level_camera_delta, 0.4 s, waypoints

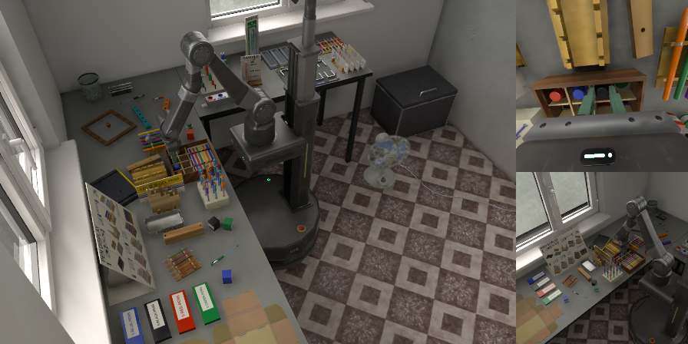R -409 1457 1485, 0 100 0, -37 0 93, 25. Base. Camera 1514, -1 72 69, 100 2 0

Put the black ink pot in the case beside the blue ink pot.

R501478510500500501500 B500499500
